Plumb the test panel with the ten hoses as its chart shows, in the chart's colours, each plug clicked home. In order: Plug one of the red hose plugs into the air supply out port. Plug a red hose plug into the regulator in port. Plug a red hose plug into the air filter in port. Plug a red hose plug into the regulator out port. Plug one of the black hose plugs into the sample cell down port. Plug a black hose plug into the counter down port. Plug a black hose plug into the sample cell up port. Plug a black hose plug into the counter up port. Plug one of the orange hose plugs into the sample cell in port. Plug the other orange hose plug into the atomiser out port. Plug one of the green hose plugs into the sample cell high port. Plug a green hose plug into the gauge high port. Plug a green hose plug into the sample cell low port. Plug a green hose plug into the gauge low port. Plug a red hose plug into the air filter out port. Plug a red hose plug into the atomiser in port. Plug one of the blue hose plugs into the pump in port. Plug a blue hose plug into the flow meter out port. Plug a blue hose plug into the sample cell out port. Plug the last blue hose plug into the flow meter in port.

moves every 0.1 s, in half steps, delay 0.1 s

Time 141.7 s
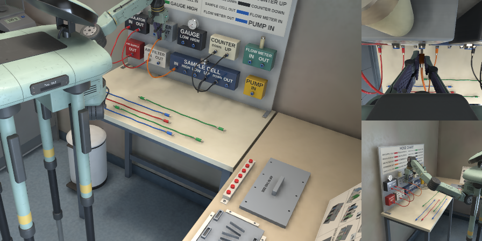C533 R489674719514596524587500450011e418658655

R516504529508500496500
R516506529
R518506531510498494500
R518506531
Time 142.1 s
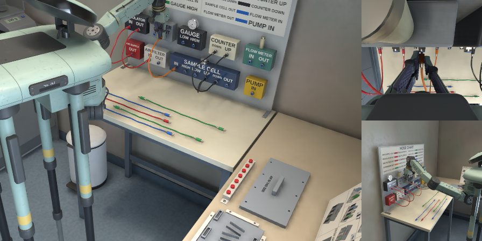C533 R490674721513596523587500450011e421658656

hold
R513506525510500495500
hold
hold
R509504518506498496500
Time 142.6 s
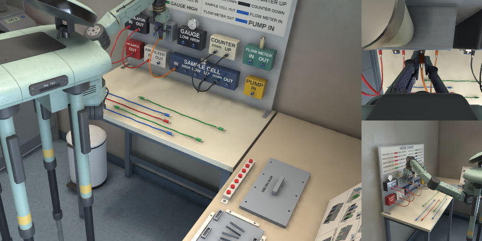C533 R490674721514596524587500450011e421658656

R505502510
R500502502504500498500
R496500496500500500500e492494496
Re496492496
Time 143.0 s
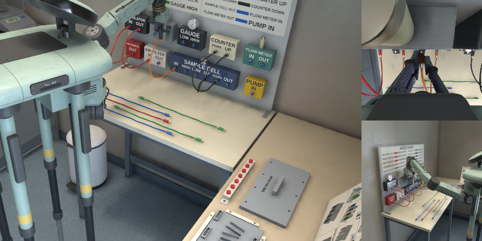C533 R490674721514596524587500450011e420658656

R496500496
hold
hold
R498500496498500502510
R498500498498500502508
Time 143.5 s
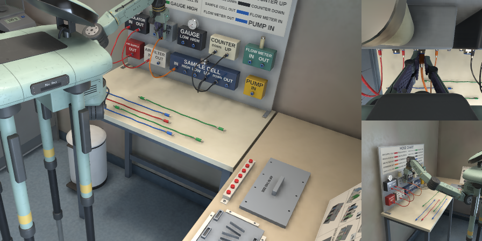C533 R490674721515596525587499450011e419657655

hold
R500500500500500500500
hold
hold
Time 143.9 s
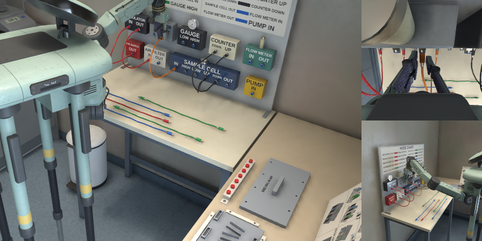C533 R490674721514596524587500450019e419657655

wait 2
R500496498
R498490494
R495482484
R497480474500502500500
